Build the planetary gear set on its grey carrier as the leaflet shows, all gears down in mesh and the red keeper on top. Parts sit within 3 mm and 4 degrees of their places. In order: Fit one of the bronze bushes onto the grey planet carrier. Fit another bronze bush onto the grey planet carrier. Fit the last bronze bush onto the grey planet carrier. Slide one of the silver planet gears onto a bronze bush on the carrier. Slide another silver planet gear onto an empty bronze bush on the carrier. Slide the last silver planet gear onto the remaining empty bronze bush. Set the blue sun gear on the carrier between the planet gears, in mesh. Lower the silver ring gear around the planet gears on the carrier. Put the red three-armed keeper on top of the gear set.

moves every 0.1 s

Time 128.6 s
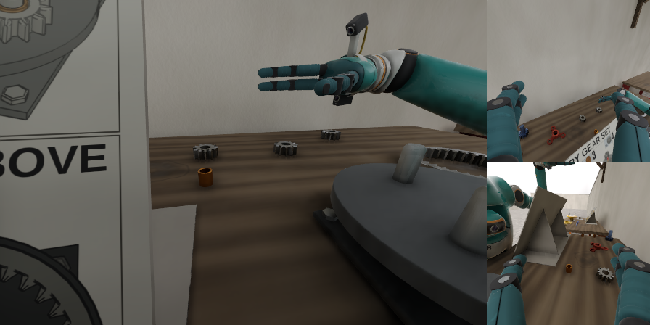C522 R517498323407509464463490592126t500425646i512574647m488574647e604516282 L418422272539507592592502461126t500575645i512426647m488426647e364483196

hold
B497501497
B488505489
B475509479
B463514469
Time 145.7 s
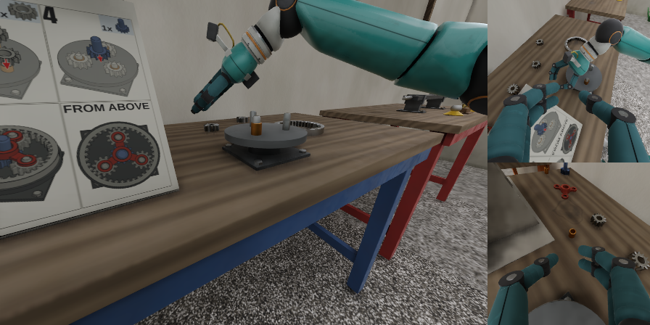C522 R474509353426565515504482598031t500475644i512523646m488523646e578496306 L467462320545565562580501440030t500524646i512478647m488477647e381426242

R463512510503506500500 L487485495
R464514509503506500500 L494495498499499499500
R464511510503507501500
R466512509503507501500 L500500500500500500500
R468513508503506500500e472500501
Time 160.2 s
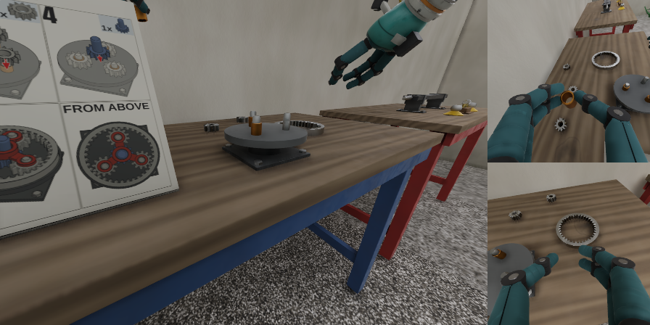C522 R558495364472564571593499537030t500475646i512523646m488523647e626485276 L447459368548551571570526434016t500517645i512485645m488483647e384450261

L553505511500495500500
L553508506500496500500e525490521
L553511502499497501500
L552515497499497501500
L550518492499497501500
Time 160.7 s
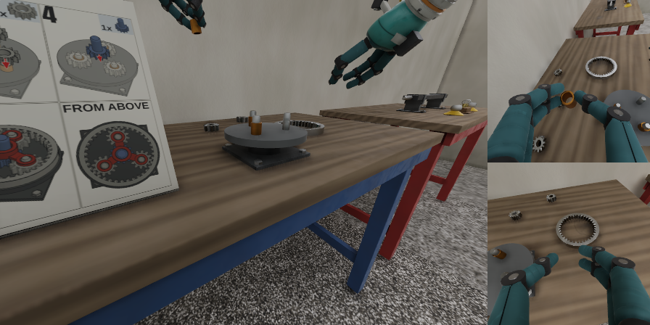C522 R558495364472564571593500537030t500475646i512523646m488523647e626485277 L476465369543553573574526438016t500517645i512485645m488483647e398446273

L548521487498497501500
L547522484498498501500
L545524481498498502500
L544526480498498502500
L544525479498499501500
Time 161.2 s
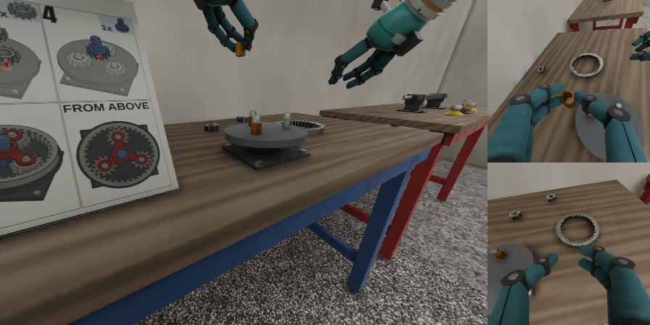C522 R558495364472564571593500537030t500475646i512523646m488523647e626485277 L501478360539556573575526440016t500517645i512485645m488483647e411447281

L543526479497499501500
L542527479497499502500e534506513
L541529480498498502500e534506511
L535531483e530509509
L527533488499499501500e525511507
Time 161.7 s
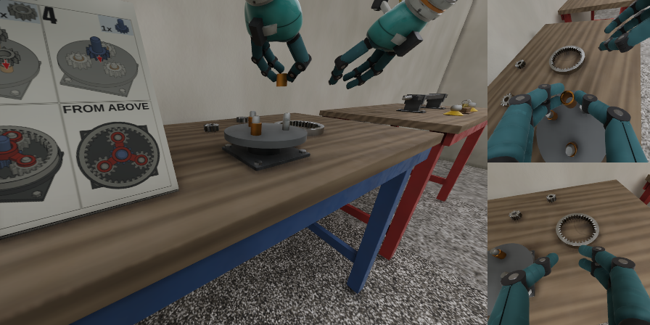C522 R558495364472564571593500537030t500475646i512523646m488523647e626485276 L521494350536560572576526441016t500517645i512485645m488483647e428452288

L515527493
L506518497
L500509499
hold
L500500500
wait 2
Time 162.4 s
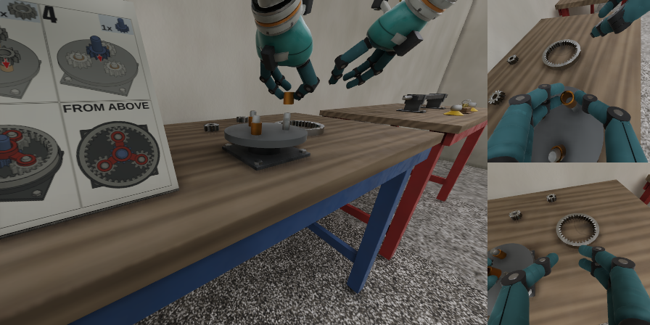C522 R558495364472564571593500537030t500475646i512523646m488523647e626485277 L524501349535561571576526441016t500517645i512485645m488483647e432456289

L500504501500500502500
L501508502500500504500
L501509501
L501509501500500502500
L500510501
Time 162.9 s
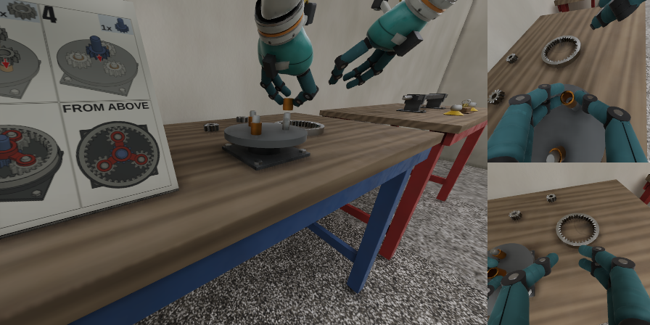C522 R558495364472564571593500537030t500475646i512523646m488523647e626485276 L524504349533562571575529441016t500517645i512485645m488483647e434457289

L500509500
L500510500
L500512500
L500513500
L500513500
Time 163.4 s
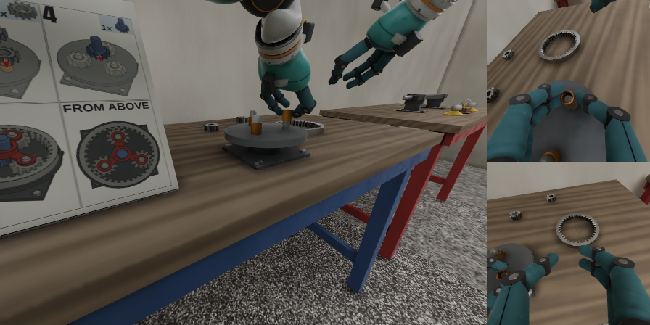C522 R558495364472564571593500537030t500475646i512523646m488523647e626485277 L524510349532562571575529441016t500517645i512485645m488483647e435461290

L500511500
L500510500
L500506500
hold
hold
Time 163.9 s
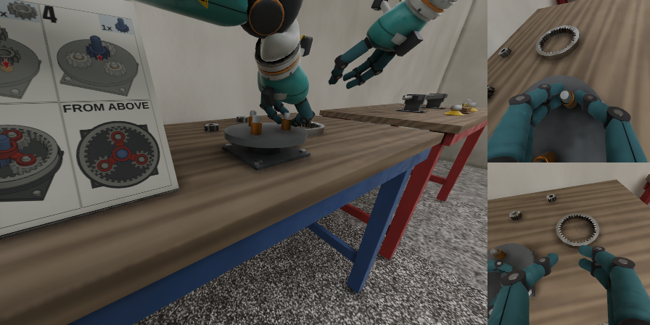C522 R558495364472564571593500537030t500475646i512523646m488523647e626485277 L524514349532562571575529441016t500517645i512485645m488483647e435463290

Rt500496500i500505500m500505500
R500500501t500488500i500513500m500513500 Lt500499500m500501500
Rt500484500i500517500m500517500 Lt500501500i500499500m500499500
Lt500502500i500498500m500498500
Lt500504500i500496500m500496500
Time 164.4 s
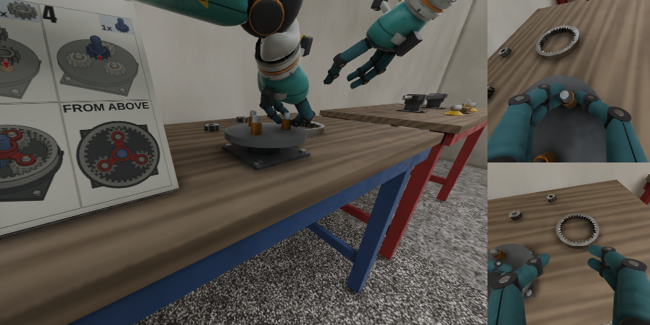C522 R558495364472564571593500537060t500461646i512538646m488538647e626485277 L524514349532562571575529441018t500518645i512484645m488482647e435463290

Rm500503500 L500498500t500505500i500495500m500495500
L500493500
L500485500t500503500i500496501
L500471500t500502500i500497501
L500459500
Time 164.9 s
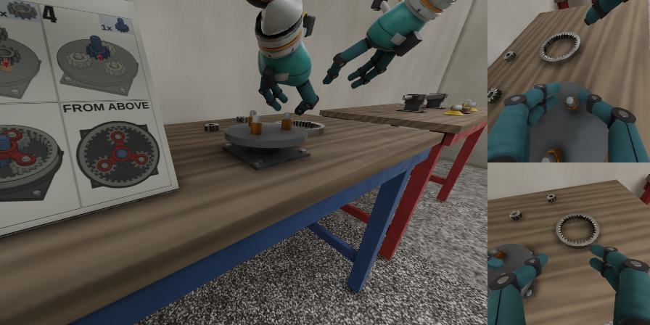C522 R558495364472564571593500537063t500459646i512540646m488540647e626485277 L524505349532562571575529441028t500523645i512479646m488477647e434459289

L500451500e499466496
L500448500i500499500
L501448500
R499500500 L501455500
L500467500
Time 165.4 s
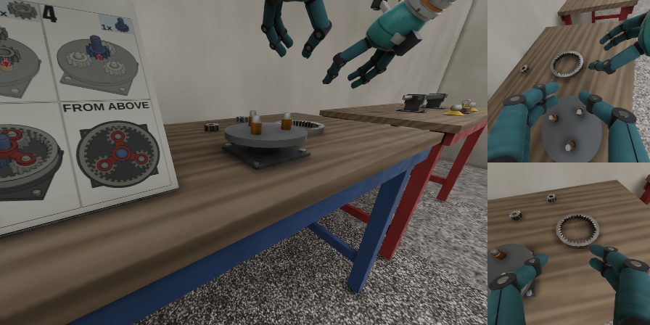C522 R557495364472564571593500537063t500459646i512540646m488540647e626485277 L525479349532562572575530441029t500524645i512478646m488477647e434443287

L500480500
L500490500
hold
hold
hold
B503498504
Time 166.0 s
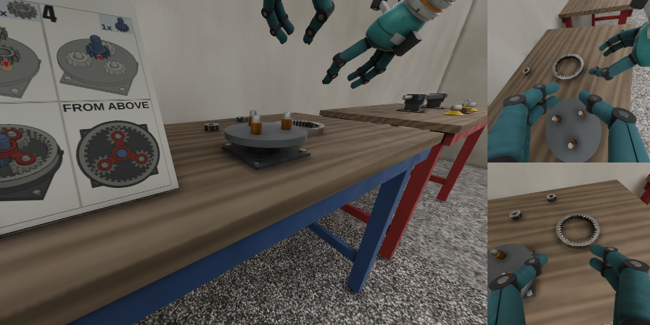C522 R557495364472564571593500537063t500459646i512540646m488540647e626485277 L525475349532562572575530441029t500524645i512478646m488477647e434440286

B512494517
B525487534
R501503504 B536482549
B544478560
B548477565
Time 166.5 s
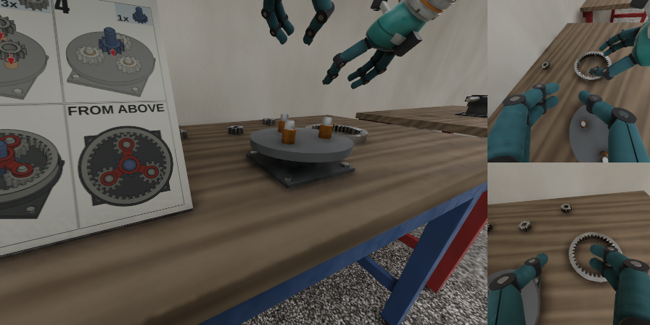C522 R558495364472564571593500537063t500459646i512540646m488540647e627485271 L525475349532562572575530441029t500524645i512478646m488477647e435440285

B548477565
B544479559
B535482549
B524488534
B511495516
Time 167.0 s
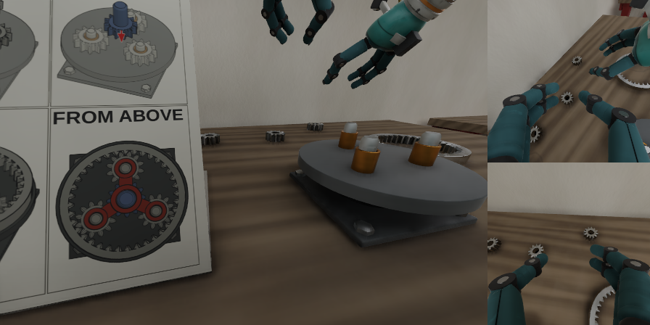C523 R558495364472565571593500537063t500459646i512540646m488540647e626485275 L525476349532562571575529441030t500524645i512477646m488477647e434440285

hold
hold
hold
hold
hold
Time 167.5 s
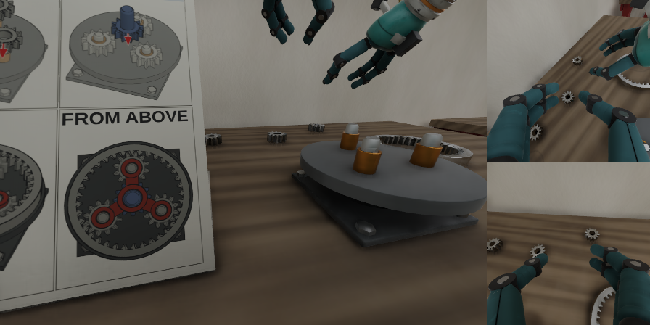C522 R558495364472564571593500537063t500459646i512540646m488540647e626485277 L525475349532562572575530441030t500524645i512477646m488477647e434440286

hold
hold
hold
hold
R501503505
R502506510500500499500
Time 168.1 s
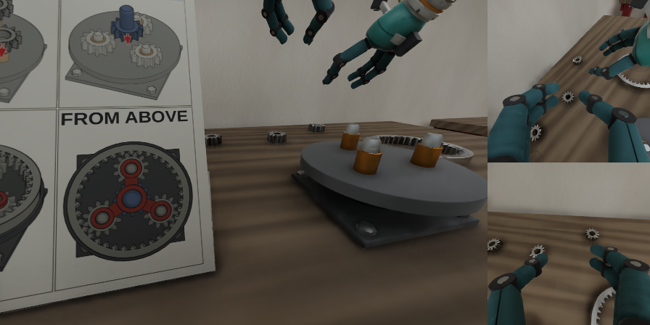C522 R558495365472564571593500537063t500459646i512540646m488540647e626485277 L525475349532562572575530441030t500524645i512477646m488477647e434440286

R503510519500500498500
R504515528500501497500
R505520535500501496500
R506522539500501496500
R507522541501501496500
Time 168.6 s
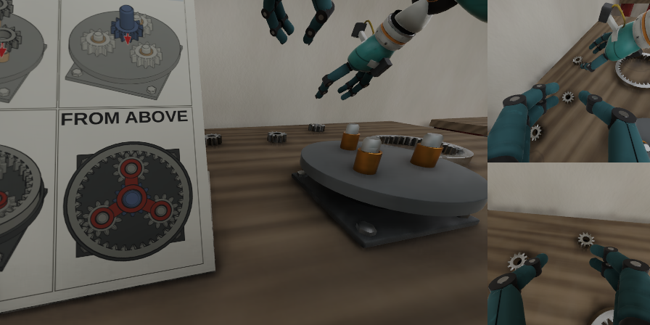C522 R560504380476566571593494536064t500459646i512540646m488540647e619489284 L525475349532562572575530441030t500524645i512477646m488477647e434440286

R506522541501501496500
R506523541500501496500
R506523540500502496500
R506523535501502496500
R505522528501501497500
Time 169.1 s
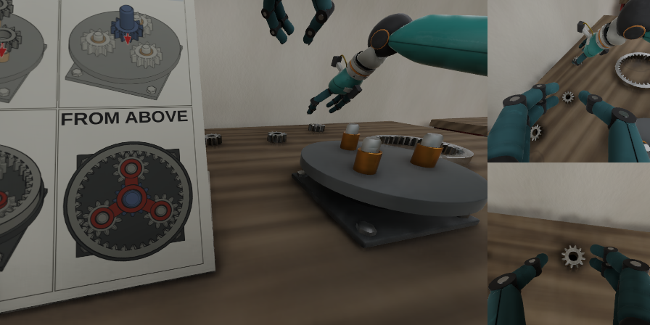C522 R564516402483567572593487534064t500459646i512540646m488540647e606494294 L525475349532562572575530441030t500524645i512477646m488477647e434440286

R503517517
R501513507500500499500
R501507502
hold
hold
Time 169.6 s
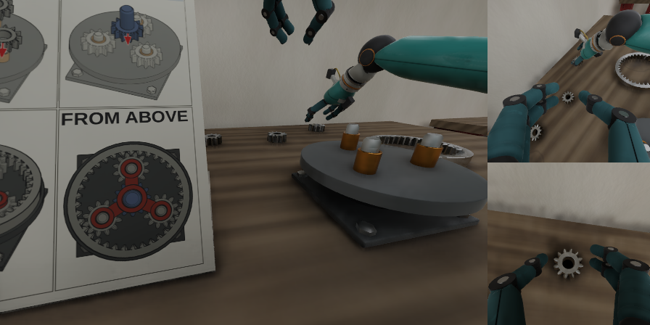C522 R565522407484567572593486534064t500459646i512540646m488540647e602495296 L525475349532562572575530441030t500524645i512477646m488477647e434440286

hold
R500500500500499500500
R501502500501497500500
R501504501501493500500
R501506502500491500500
R501509502500492500500e501498500
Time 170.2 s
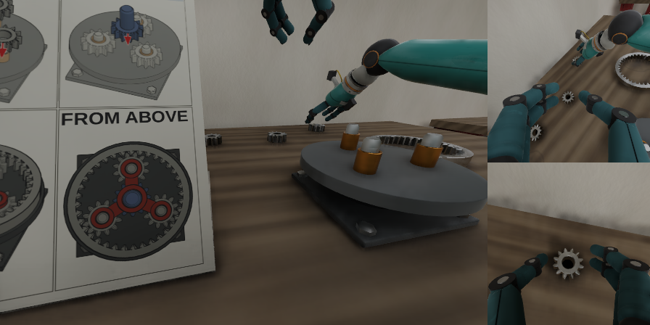C522 R565524407478567571590485542064t500459646i512540646m488540647e602495296 L525475349532562572575530441030t500524645i512477646m488477647e434440286

R500512502500494500500t500504500i500496501m500496500
R500512501t500512500i500488501m500488500
R499512500500499500500t500512500i500488500m500488500
Rt500504500i500497500m500497500
R500502500t500504499i500497499m500497499
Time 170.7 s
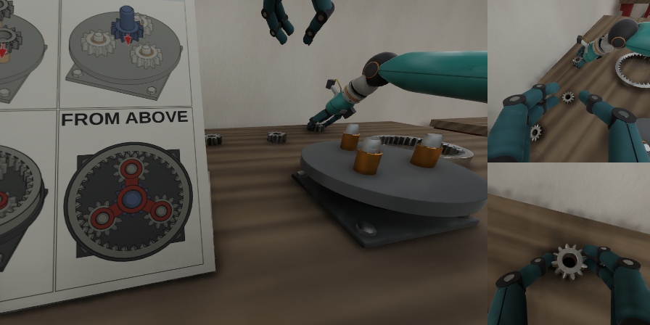C522 R564529407474567570587485547045t500469646i512530647m488531647e602497296 L525476349532562572575530441030t500524645i512477646m488477647e434440286

Rt500508498i500495499m500494499
Rt500513497i500491498m500490498
Rm500490498
Rt500512497i500492499m500486498
Rt500512497i500494499m500485497
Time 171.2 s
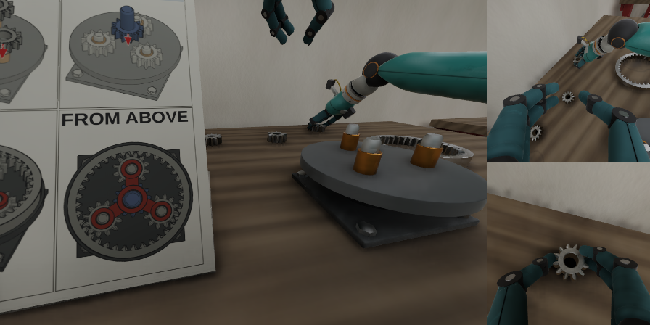C522 R564529407474567570587485547038t500472645i512523645m488532647e602497296 L525475349532562572575530441030t500524645i512477646m488477647e434440286

Rm500484497
Rt500512497
Rt500511497
R501499500t500510497i500501500m500487497
R501493500t500509498m500487498
R499486498
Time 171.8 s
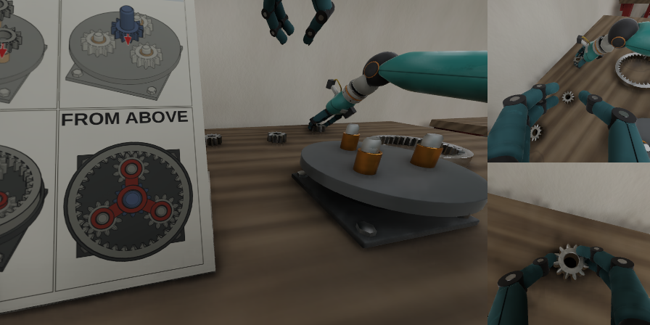C522 R565529407474567569587485547036t500473645i512519644m488532647e602496296 L525476349532562572575530441030t500524645i512477646m488477647e434440286

R493477488500499501500m500486497
R488474475500497500500t500508498
R483475465500497500500m500487497
R479478458500496500500i500501501m500488498
R478480455500496500500
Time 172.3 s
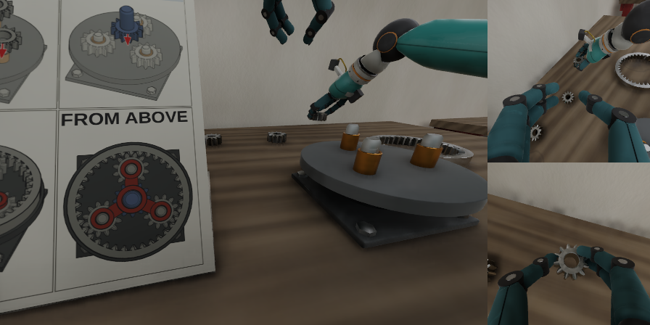C522 R558517393471567568585485551036t500473645i512520645m488532647e611494290 L525475349532562572575530441030t500524645i512477646m488477647e434440286

R478480455500496500500t500507498m500487497e520491485
R479481458500496501500
R481483462500496501500
R486487472
R491492483499498500500
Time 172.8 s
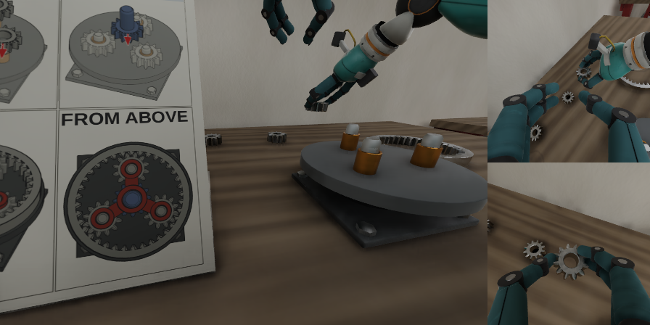C522 R548507372467566567582485555037t500472645i512521645m488532647e619490284 L525475349532562572575530441030t500524645i512477646m488477647e434440286

R496496493
R498498498
hold
hold
B500501499
B498504493
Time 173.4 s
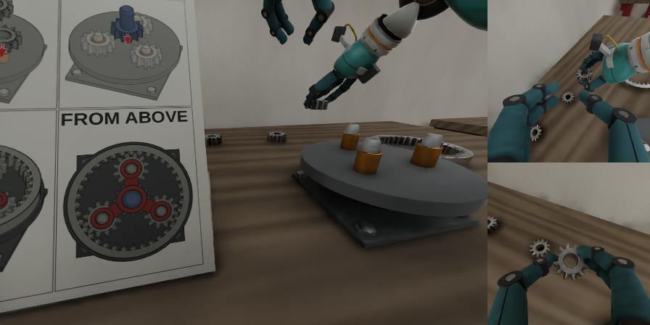C522 R546507370466567566581486556037t500472645i512521645m488532647e619490284 L525475349532562572575530441030t500524645i512477646m488477647e434440286

B495511481
B491519468
B488525457
B486530448
B485533444
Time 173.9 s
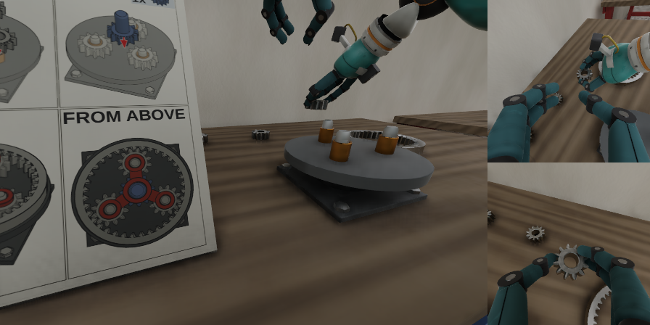C522 R546507370466567566581486557037t500472645i512521645m488532647e619490284 L525475349532562572575530441030t500524645i512477646m488477647e434440286

B486534443
B486532445
B488528451
B490523460
B493516472
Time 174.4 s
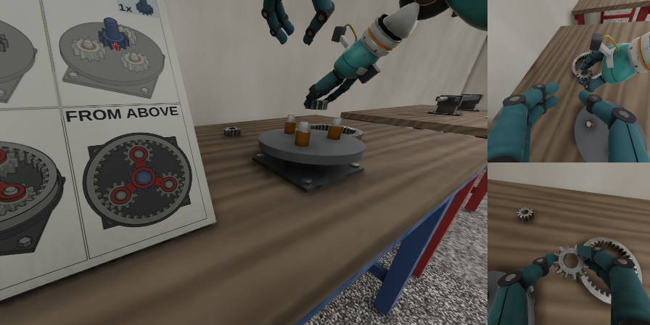C522 R546506370466567566581486557037t500472645i512521645m488532647e619490284 L525475349532562572575530441030t500524645i512477646m488477647e435440286

B496508486
hold
Rt500508498m500486497
hold
hold
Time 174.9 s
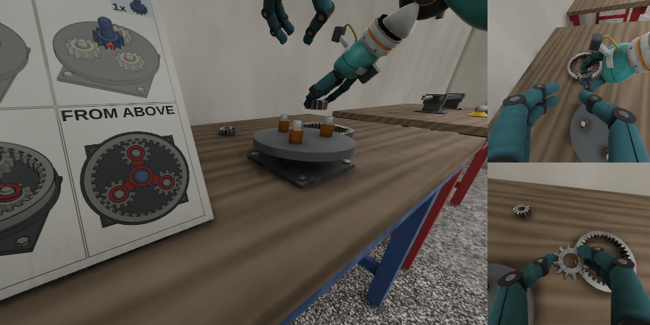C522 R546507370466567566581486556037t500472645i512521645m488532647e619490284 L525476349532562572575530441030t500524645i512477646m488477647e434440286

hold
hold
hold
R500494500
R500488498
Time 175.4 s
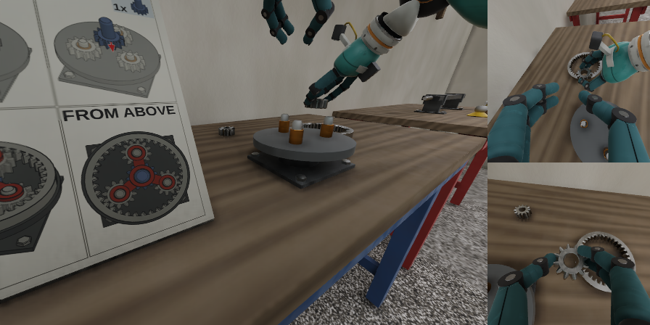C522 R546505370466567566581486556037t500472645i512521645m488532647e619489284 L525476349532562572575530441030t500524645i512477646m488477647e434440286

R498484489
R496486477500499500500
R493491465
R491498456500498500500
R491501452
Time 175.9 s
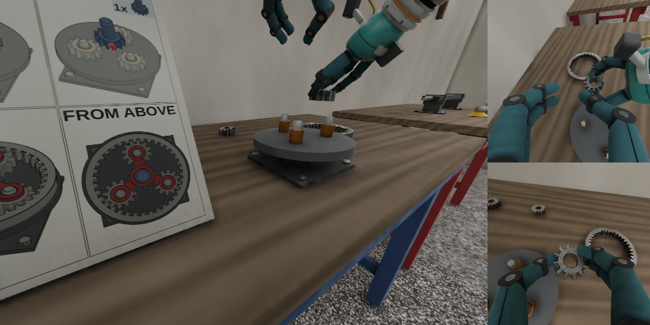C522 R543501354465567566580485558037t500472645i512521645m488532647e623486280 L525475349532562572575530441030t500524645i512477646m488477647e434440286

R491502452499498499500
R491501457
R492502463500499500500e507495491
R494503474500499500500
R497503484
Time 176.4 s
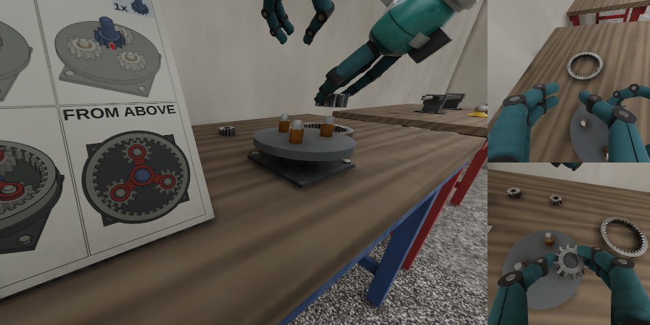C522 R539502334464567565579485560037t500472645i512521645m488532647e628484274 L525475349532562572575530441030t500524645i512477646m488477647e434440286

hold
R499500498
hold
hold
R500504499499499500500
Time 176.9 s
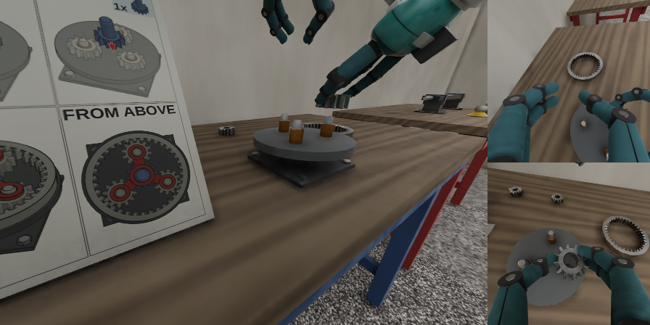C522 R539502333464567564579485560037t500472645i512521645m488532647e628484274 L525475349532562572575530441030t500524645i512477646m488477647e434440286

R499508498499499499500
R499510498
R499509499
R499509499
R500508500
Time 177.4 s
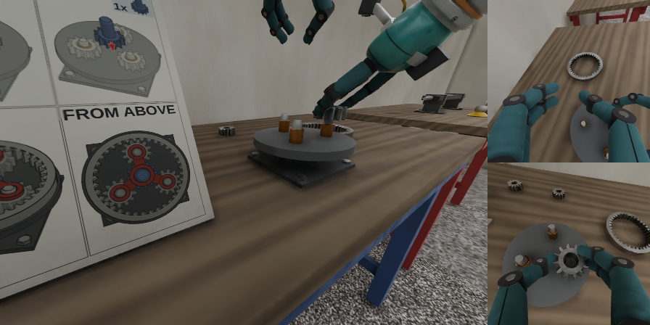C522 R538507332464568563578485561037t500472645i512521645m488532647e628487273 L525475349532562572575530441030t500524645i512477646m488477647e434440286

R500508500
R501509500
R500510500
R500511500
R500511500
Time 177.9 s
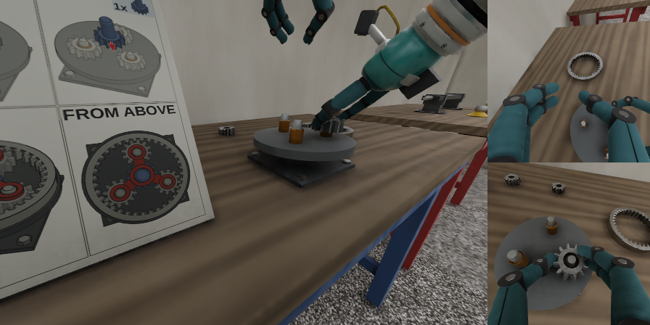C522 R539513333464568563578485561037t500472645i512521645m488532647e628490272 L525475349532562572575530441030t500524645i512477646m488477647e434440286

R500510500
hold
R500501499
hold
hold
Rt500506499m500489498 L495499500
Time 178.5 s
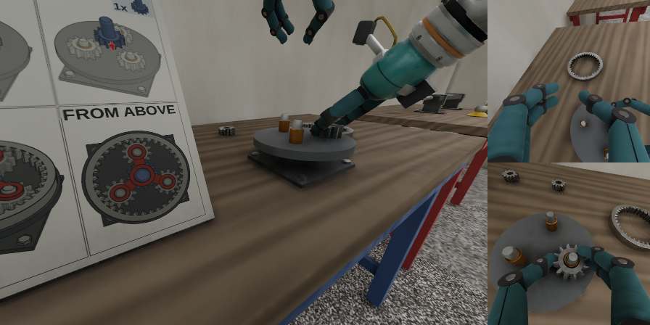C522 R539515333464568563578485561037t500472645i512521645m488532647e628492271 L525475349532562572575530441030t500524645i512477646m488477647e434440286

Rt500502500m500496499 L487497501500498499500
Rt500499500i500501500m500501500 L475494502499497498500
Rt500498500i500502500m500502500 L465492503498496497500
Rt500497499i500504500m500503500 L457490503498495497500
R500499500t500496500i500505500m500504500 L452490503498494496500
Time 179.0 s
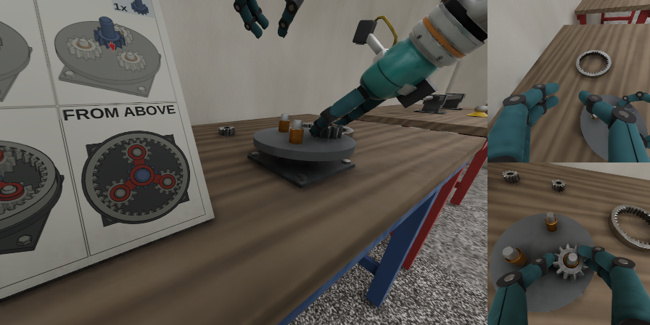C522 R539515333464568564578485561041t500470645i512522645m488534647e628492271 L510472350530562572579526445030t500524645i512477646m488477647e422440283

R500494500t500493500i500512501m500508500 L450490502498494496500
R499488501i500512501m500505500 L450492501498494496500
R493479507500497500500m500501500 L451494500498493496500e464499481
R486473515500494500500t500496500i500507500m500499499 L450496499498493496500e464498478
R476477525501490501500t500496500i500506500m500501499 L449498498498494496500
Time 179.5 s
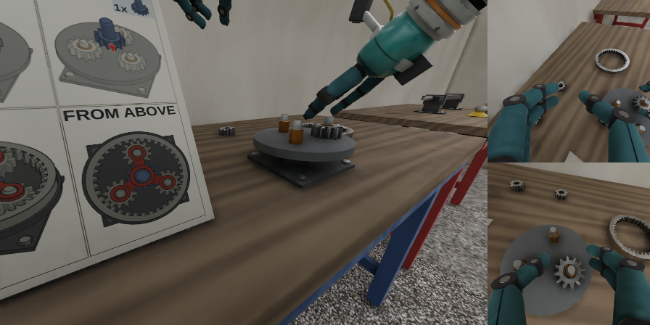C522 R536507336461568562575485564057t500463645i512535646m488539647e626488276 L483468350526562574587517454030t500524645i512477646m488477647e401439273

R469486533501488501500t500496500m500501500 L450501496498494496500
R465492538501487501500m500502500 L450501494498493496500
R465498539501488501500 L451504493498493497500
R466504539501490501500 L452507491498494497500
R467508539501491501500 L451508489498494496500e472503467
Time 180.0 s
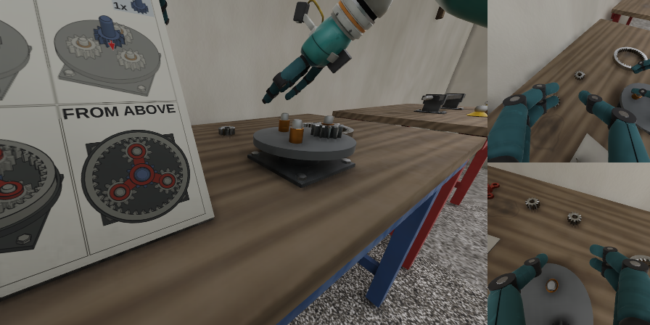C522 R517503355447567553560485579063t500459645i512539646m488540646e609492292 L456469347522563574593509464030t500524645i512477646m488477647e384442259

R468512539501492501500 L452511489498493496500e474503466
R468514539501493501500 L454512488498493496500e477504466
R469516539501493501500 L458512488498494496500e480504467
R469516539501494501500 L462510489498495497500
R469516539501494501500 L473507492499497498500
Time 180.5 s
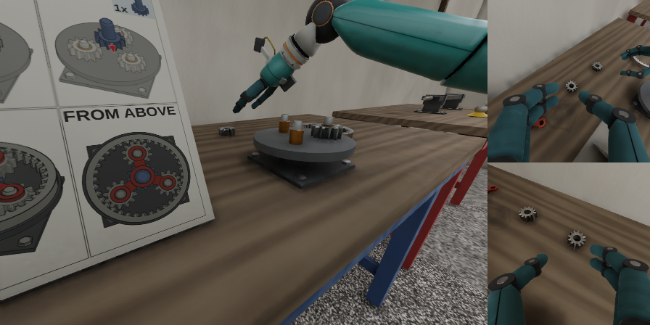C522 R500511376439565545548485586064t500459645i512539646m488540646e589495303 L432476340518564575597501475030t500524645i512477646m488477647e373445241

R470519539501494500500 L484506495499498499500
R473519536501495500500 L493502498
R477519530500496501500
R485517519500497501500 L500500500
R494514509
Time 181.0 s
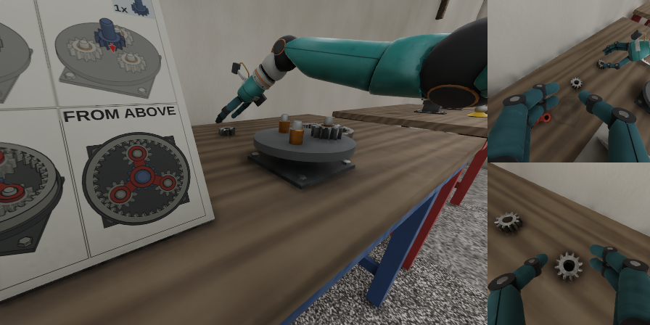C522 R486520392434565539540485591064t500459645i512539646m488540646e566494309 L428477339517564574597500477030t500524645i512477646m488477647e371445237

R499508503
hold
hold
R501504500
R501508500
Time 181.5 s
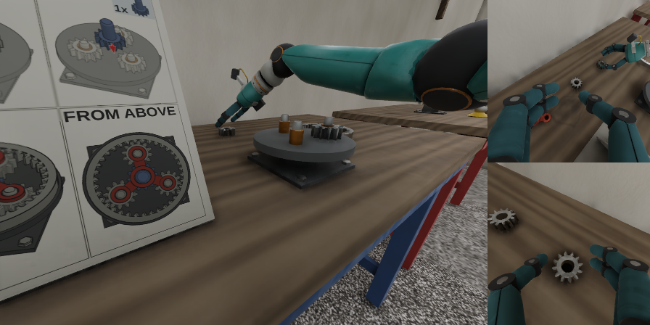C522 R486524393434564539540485591064t500459645i512539646m488540646e565494309 L428477339517564574597500477030t500524645i512477646m488477647e371445238

R501512499
R501514499t500504500i500496500m500496500
R501513499t500512500i500488500m500488500
R501510500t500512500m500488500
R500505500t500504500i500497500m500497500
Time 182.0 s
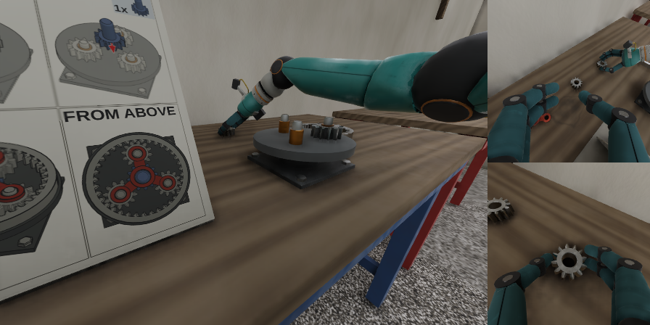C522 R486530393434564539540485591045t500468646i512530646m488531647e565498308 L428477339517565574597500477030t500524645i512477646m488477647e371445238

Rt500504499i500497499m500497499
Rt500508498i500495499m500494499
Rt500513497i500491498m500490498
hold
Rt500512497i500493499m500487498
